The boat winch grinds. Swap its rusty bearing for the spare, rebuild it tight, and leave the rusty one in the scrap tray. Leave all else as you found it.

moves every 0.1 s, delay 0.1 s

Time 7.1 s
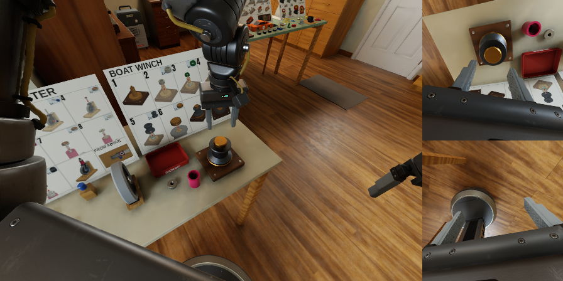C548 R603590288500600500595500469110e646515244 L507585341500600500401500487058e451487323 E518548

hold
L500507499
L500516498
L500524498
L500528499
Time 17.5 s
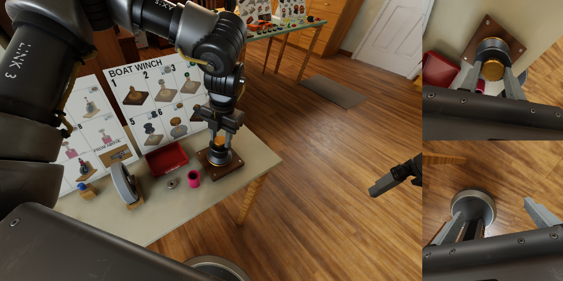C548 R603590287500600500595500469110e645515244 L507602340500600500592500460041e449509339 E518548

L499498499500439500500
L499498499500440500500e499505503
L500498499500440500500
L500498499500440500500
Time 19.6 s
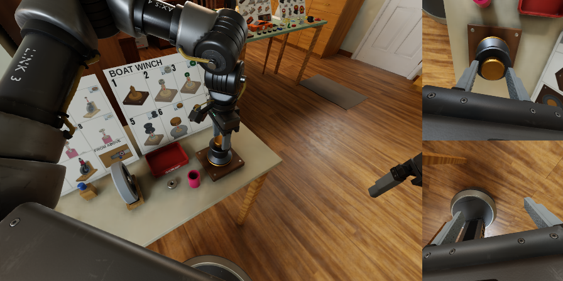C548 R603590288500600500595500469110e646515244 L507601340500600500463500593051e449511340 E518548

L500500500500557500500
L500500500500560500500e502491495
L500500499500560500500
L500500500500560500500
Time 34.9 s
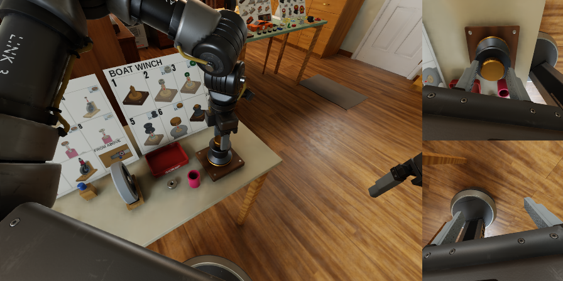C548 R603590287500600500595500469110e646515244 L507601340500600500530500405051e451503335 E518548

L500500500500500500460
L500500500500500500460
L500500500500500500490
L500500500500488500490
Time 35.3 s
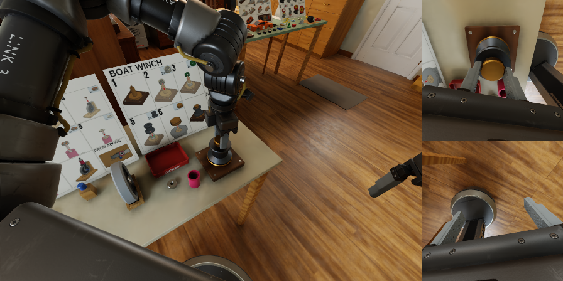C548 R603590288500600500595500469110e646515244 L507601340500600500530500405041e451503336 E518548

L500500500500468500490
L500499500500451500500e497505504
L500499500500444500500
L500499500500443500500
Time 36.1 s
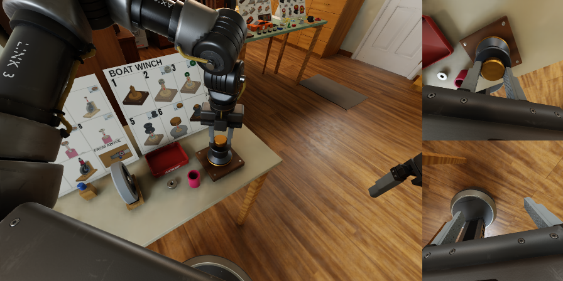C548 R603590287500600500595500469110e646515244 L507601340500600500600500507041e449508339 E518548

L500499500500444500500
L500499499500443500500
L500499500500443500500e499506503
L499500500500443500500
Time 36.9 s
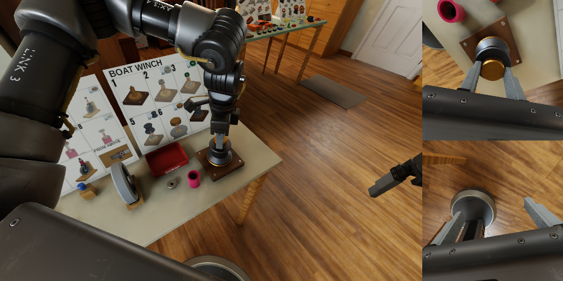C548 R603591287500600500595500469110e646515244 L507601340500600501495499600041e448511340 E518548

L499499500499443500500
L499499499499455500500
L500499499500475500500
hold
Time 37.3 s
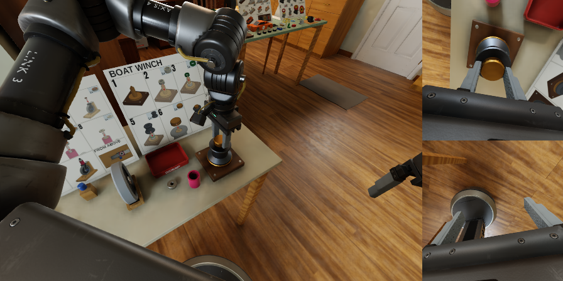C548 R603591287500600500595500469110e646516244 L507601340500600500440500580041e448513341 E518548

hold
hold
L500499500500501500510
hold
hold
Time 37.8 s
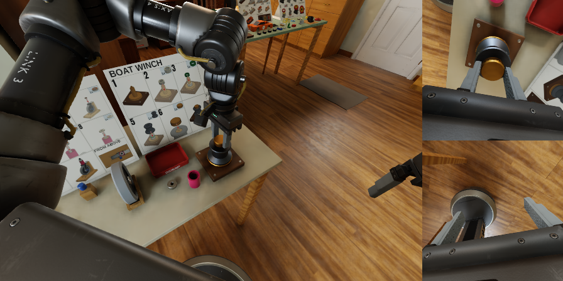C548 R603591287500600500595500469110e646516244 L507601340500600500439500580045e448513341 E518548

hold
L500500500499511500500
L499501500500532500500e501495497
L499501500500549500500
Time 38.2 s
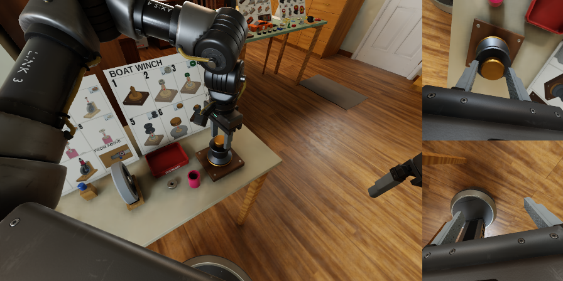C548 R603591287500600500595500469110e646516244 L507601340500600500447500585051e448512341 E518548

L500500499500555500500
L500500499500556500500e502492496
L500500500500556500500
L500500500500557500500
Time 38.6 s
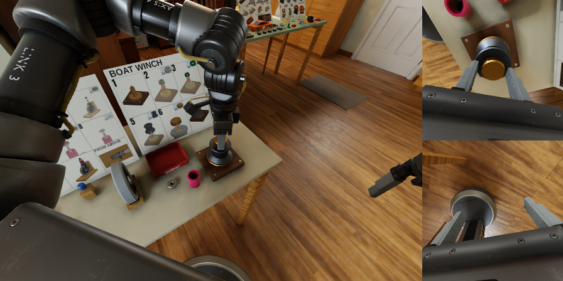C548 R603590288500600500595500469110e646515244 L507601340500600500519500598051e449509339 E518548

L500500500500557500500
L500500500500558500500e502491495
L500500500500557500500
L500500500500556500500
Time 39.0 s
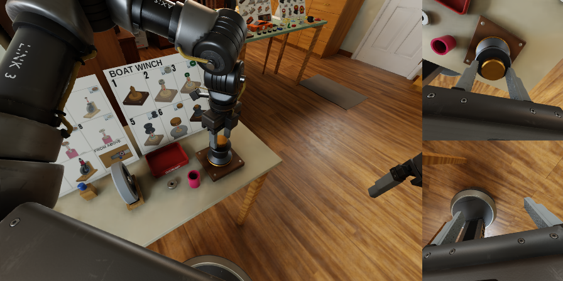C548 R603591287500600500595500469110e646516244 L507601340500600500583500556051e450507338 E518548

L500500500500556500500e502492495
L499500500500557500500
L500500500500557500500
L500500500500556499500e502492495
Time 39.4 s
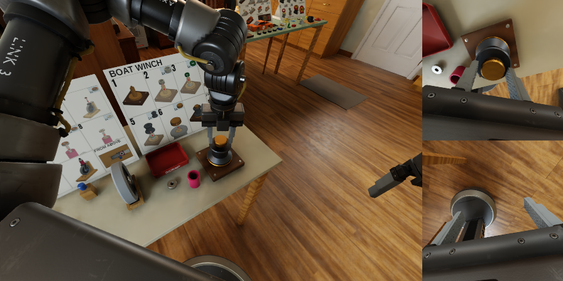C548 R603590287500600500595500469110e646515244 L507601340500600500598500482051e451504336 E518548

L500500500500556499500
L500500500500557500500
L500500500500557500500
L500499500500545500500
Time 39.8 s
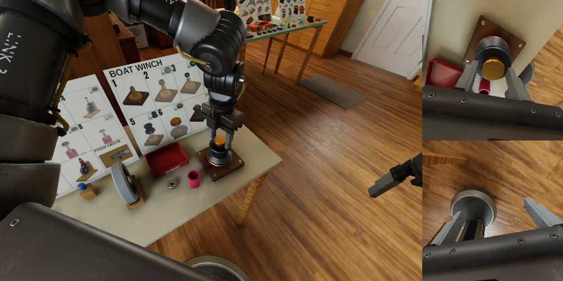C548 R603591288500600500595500469110e646516244 L507601340500600500558500419051e452501334 E518548

L499500500500525500500
hold
L500500500
hold
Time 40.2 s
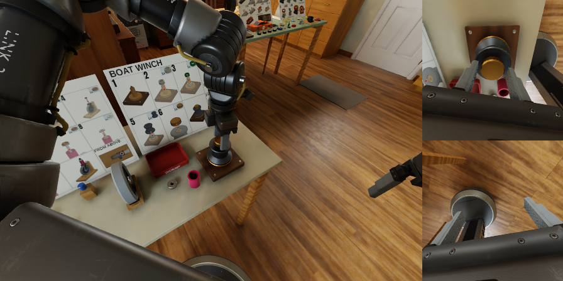C548 R603591287500600500595500469110e646516244 L507601340500600500530500405051e452501334 E518548

L500500500500499500460
L500500500500500500460
L500500500500500500460
L500500500500500500460
L500500500500496500490e500498498
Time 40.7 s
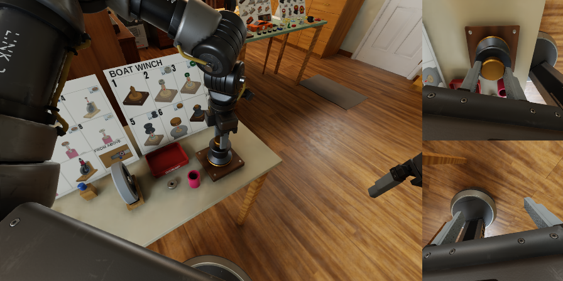C548 R603591288500600500595500469110e646516244 L507601340500600500530500405041e452501334 E518548

L500499499500478500490e499500500
L500499499500458500490
L500499500500446500500
L500500500500444500500e496507505
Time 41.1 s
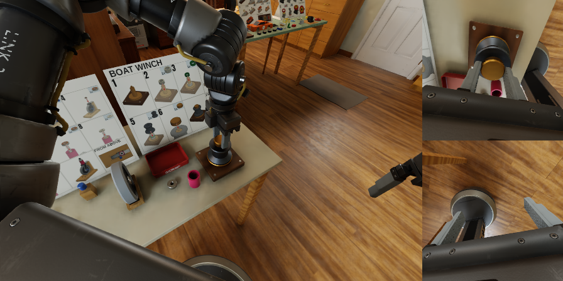C548 R603590288500600500595500469110e646515244 L507601340500600500563500422041e452502335 E518548

L500499500500443500500
L500499500500444500500
L500499500500443500500e497506504
L500499500500443500500
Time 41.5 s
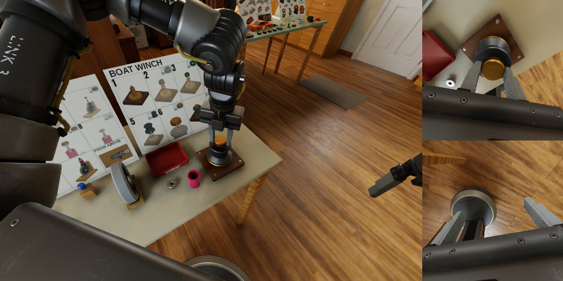C548 R603590288500600500595500469110e646515244 L507601340500600500599500488041e450505337 E518548

L500499500500443500500
L500499500500443500500
L499499500500443500500e499506503
L499499500500444501500
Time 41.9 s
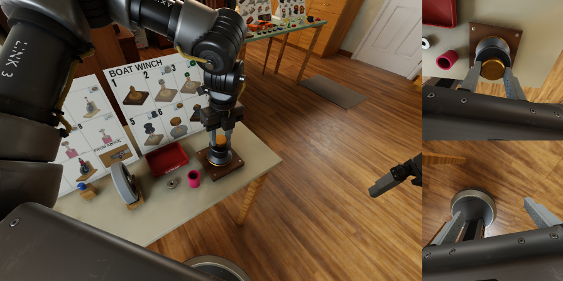C548 R603590287500600500595500469110e646515244 L507601340501600500579500561041e449508339 E518548

L499499500500444501500
L499499500500443500500
L499499500500443500500e498505503
L499500499500443500500
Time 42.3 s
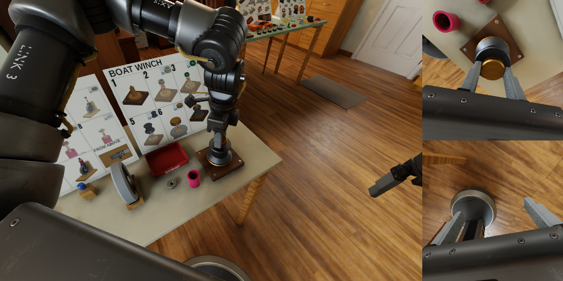C548 R603590287500600500595500469110e645515244 L507600340500600500514500599041e448510340 E518548

L499499500500443500500
L499499500500447500500
L499499500499465500500
L499500499500485500500
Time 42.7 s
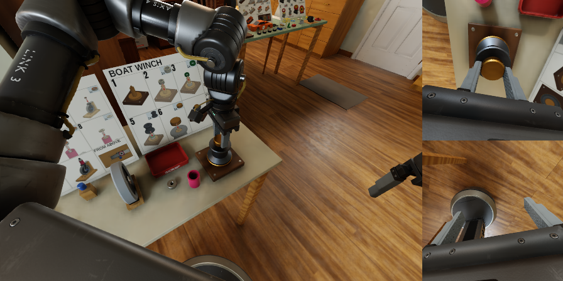C548 R603590287500600500595500469110e645515244 L507600340500600500444500583041e448513341 E518548

L499500499500497500500
hold
hold
L499493499500506501500e501491496
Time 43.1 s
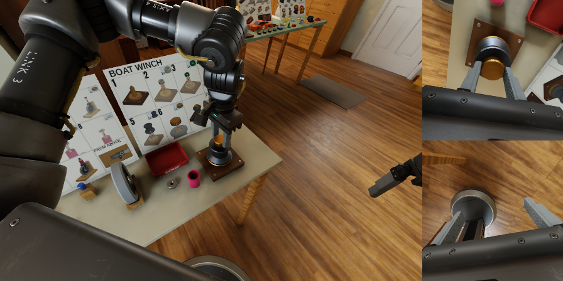C548 R603590287500600500595500469110e645515244 L507600340501600500439500579041e448513342 E518548

L500486500500511501500e501485493
L501481503500516501500e502476488
L504483507500519500500e504477487
L507488514500521500500e507484490
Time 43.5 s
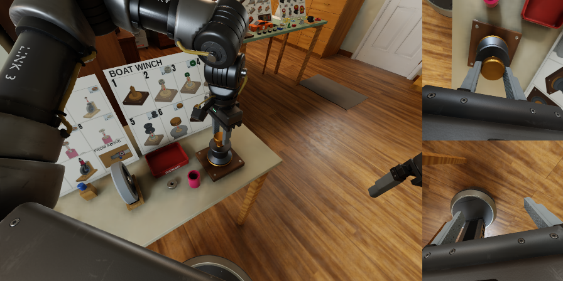C548 R603590288500600500595500469110e646515244 L507596341500600500451500587041e449506338 E518548

L510494519500521500500e510494495
L511498524500521500500e513499498
L511499524500521500500e514500498
L511499524500521500500e515503499
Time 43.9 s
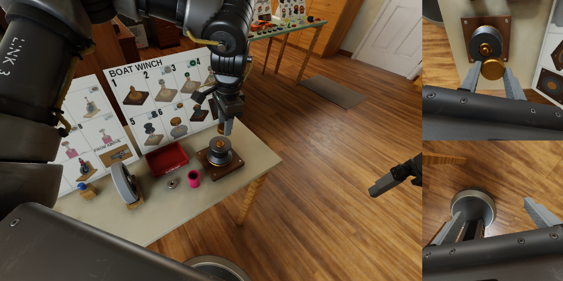C548 R603590287500600500595500469110e646515244 L511594349500600500479500598041e454505336 E518548

L511499524501520500500e515504499
L511500524501520500500
L511500524501521500500
L511500523500521500500
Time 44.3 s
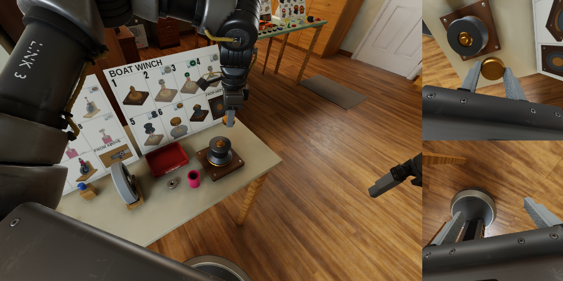C548 R603590287500600500595500469110e646515244 L515594358500600500507500600041e460506336 E518548

L511501522500520500500
L510503521500520500500
L509506519501521499500
L508508517501520499500
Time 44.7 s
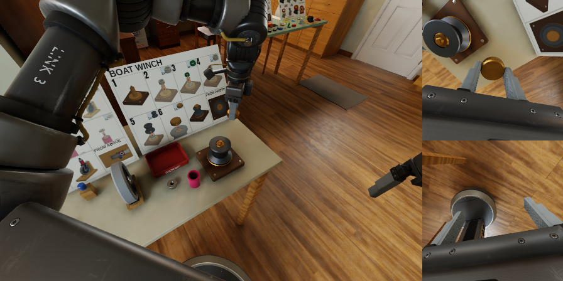C548 R603590287500600500595500469110e646515244 L520595367499600500534500594041e468509335 E518548

L506512515501518500500
L506521514501511500500
L507533513500505500500e512532510
L504546509
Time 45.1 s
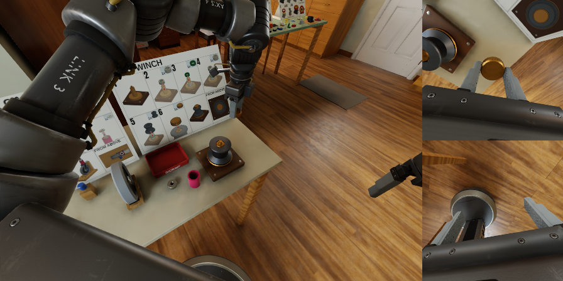C548 R603590288500600500595500469110e646515244 L522601373500600501553500585041e473516336 E518548

L501554504
L500549501
L500538499
L500524500
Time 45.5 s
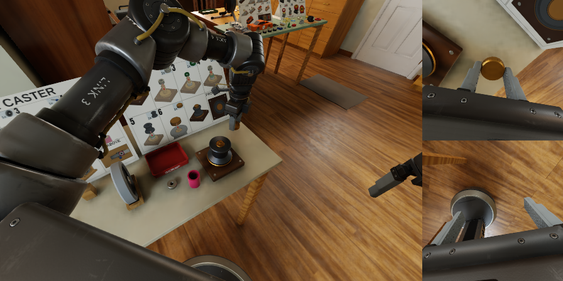C548 R603590287500600500595500469110e646515244 L523620375500600500553500585041e475529340 E518548

L500515499e499517505
L500507500e498510503
hold
hold
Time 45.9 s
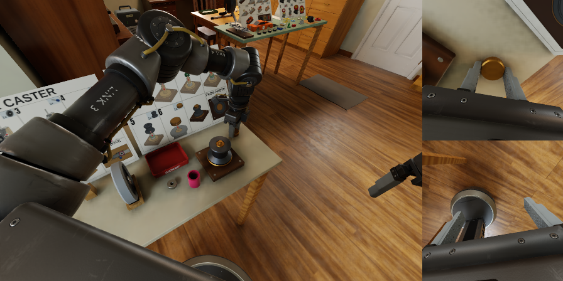C548 R603590287500600500595500469110e646515244 L523626375500600500553500585041e475533342 E518548

hold
hold
L499501500500500500540
L499501500500500500540
L499501500500500500540
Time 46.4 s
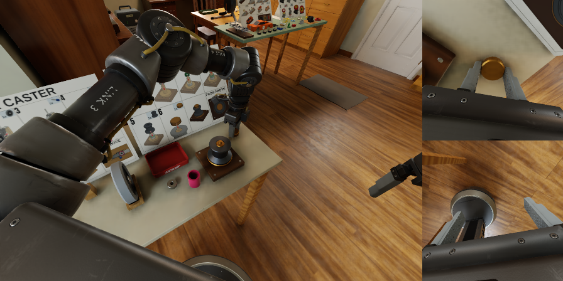C548 R603590288500600500595500469110e646515244 L523626375500600500553500585048e474534342 E518548

L500500500500500500535
hold
hold
hold
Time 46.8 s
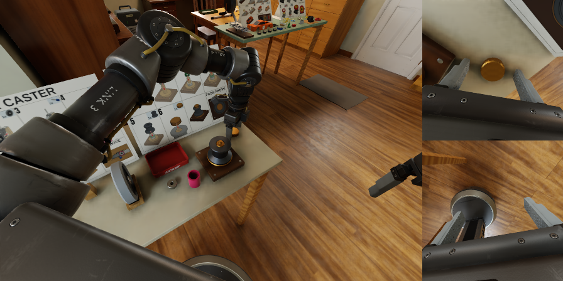C548 R603590288500600500595500469110e646515244 L523626375500600500553500585090e474534342 E518548

hold
L500494500
L500483500
L500468500
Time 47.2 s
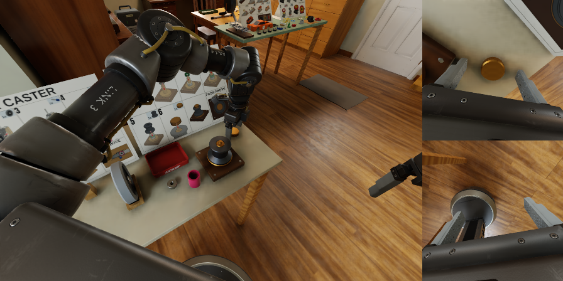C548 R603590287500600500595500469110e646515244 L523624375500600500553500585090e474532341 E518548

L500454499
L498445496
L496443490
L490453479
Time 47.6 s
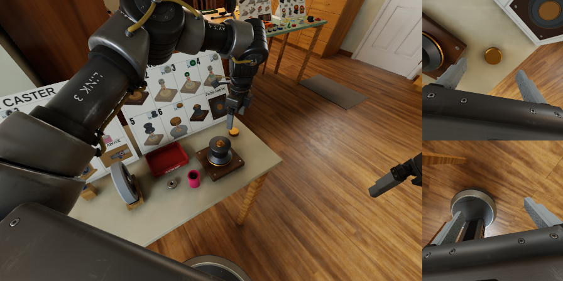C548 R603590288500600500595500469110e645515244 L522604373500600500553500585090e472519338 E518548

L483467464e467467497
L476482453e459475501
L474493447e459483502
L474501447
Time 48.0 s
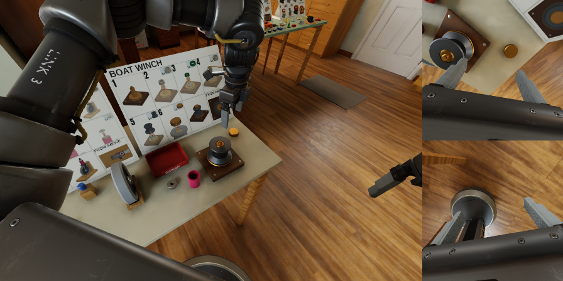C548 R603590288500600500595500469110e646516244 L515595357500600501553499585090e457509338 E518548

L476507448
L481516459
L489528475
L495532489
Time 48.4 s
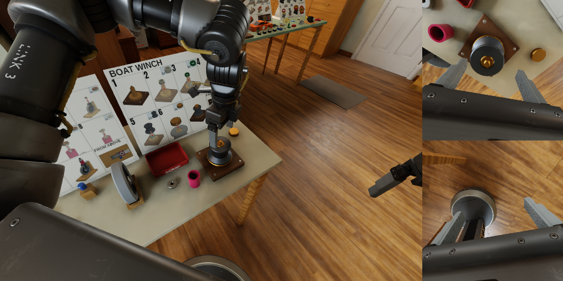C548 R603590288500600500595500469110e646515245 L507600341500600501553499585090e449511340 E518548

L498527497
L500515499
L500506499
hold
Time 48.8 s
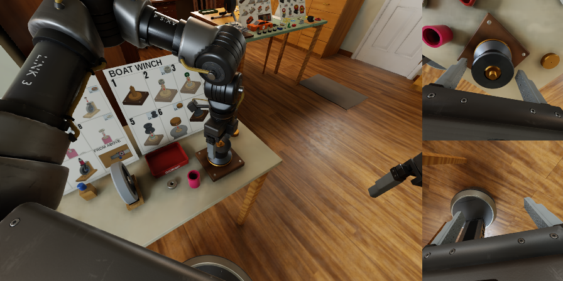C548 R603590287500600500595500469110e646515244 L507608340500600500553500585090e450516342 E518548

L500500500
hold
L500500500500500500460
L500500500500500500460
L500500500500500500460
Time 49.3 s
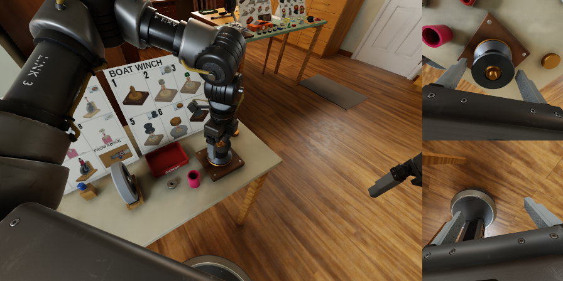C548 R603590287500600500595500469110e646515244 L507608340500600500553500585082e450516342 E518548

L500500500500500500460
L500500500500500500490
L500500500500500500490
L500499500500500500490
L500493500
L500485500
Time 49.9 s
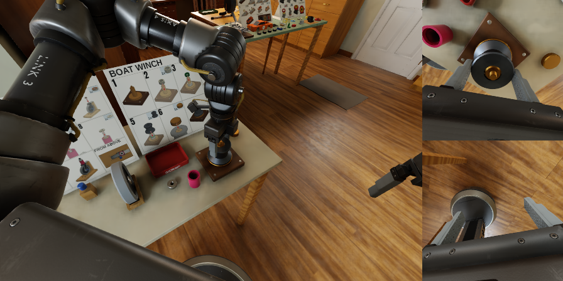C548 R603590287500600500595500469110e646515244 L507608340500600500553500585072e450516342 E518548

L500473500
L500463499e495475488
L500458499e495471486
L502458500e497471484
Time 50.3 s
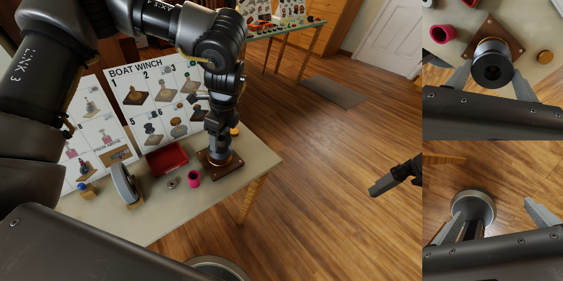C548 R603590287500600500595500469110e646515244 L507597340500600500553500585072e448507338 E518548

L512464505e509472482
L524471510e523476481
L539483515e539488485
L548495518e550501489
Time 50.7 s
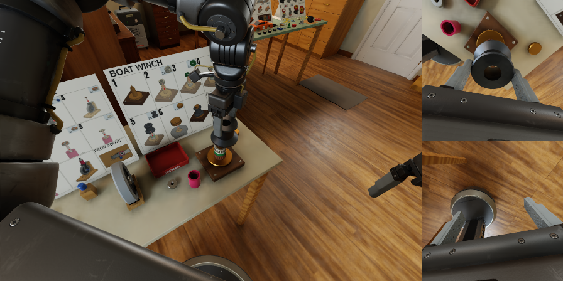C548 R603590287500600500595500469110e646515244 L513584342500600500553500585072e456499332 E518548

L552507520
L549516519
L537531514
L524544509
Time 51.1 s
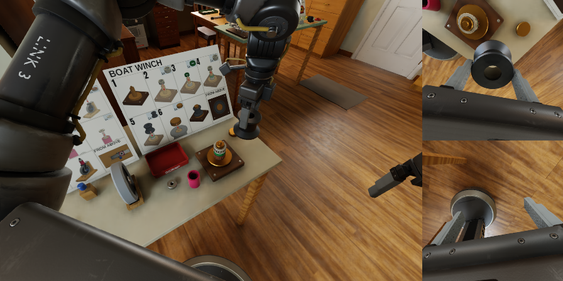C548 R603591287500600500595500469110e645515244 L532588350500600500553501585072e476506329 E518548

L511552505
L503553502
L499544500
L499534499
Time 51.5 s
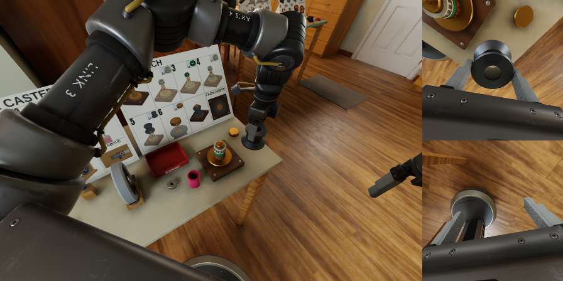C548 R603590287500600500595500469110e646515244 L537607352500600500553500585072e480519334 E518548

L499521499
L499513500
L499505500
L500501500
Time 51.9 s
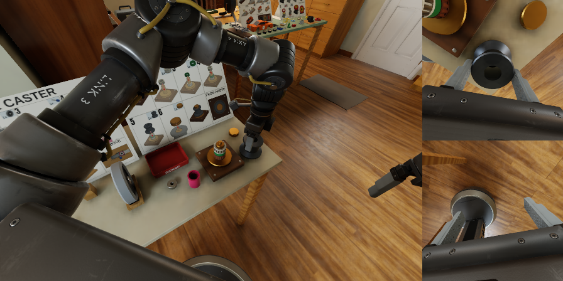C548 R603591287500600500595500469110e646515244 L537616352500600500553500585072e480523336 E518548

hold
hold
L500500500500500500518
hold
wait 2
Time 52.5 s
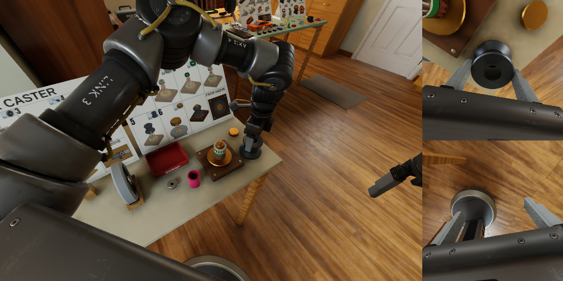C548 R603590288500600500595500469110e646515244 L537616352500600500553500585080e481523336 E518548

hold
hold
L499494499
L499484499
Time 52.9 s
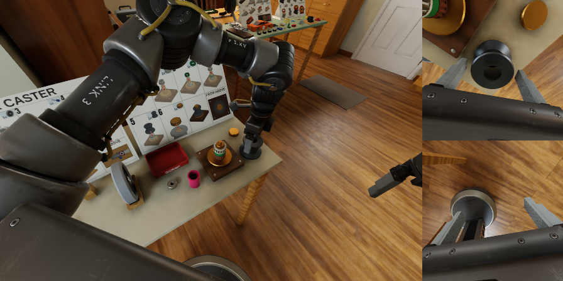C548 R603591287500600500595500469110e646515244 L537615352500600500553500585090e480523336 E518548

L497470499
L494457498
L483456493
L468464487
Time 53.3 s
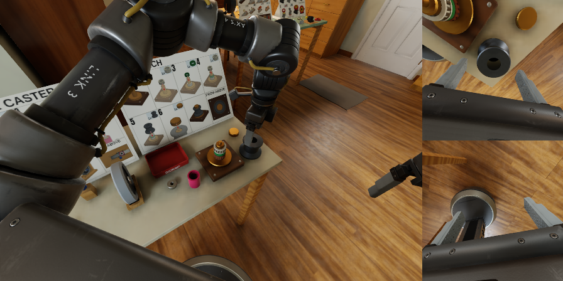C548 R603591288500600500595500469110e645515244 L534601351500600500553500585090e476514334 E518548

L455477483e452476506
L447489481e447483508
L448502480
L455513482
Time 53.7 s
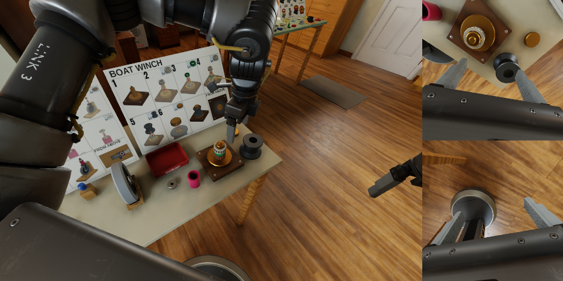C548 R603591288500600500595500469110e646516244 L516595343500600501553499585090e456507337 E518548

L468523487
L483531494
L494532498
L499526499
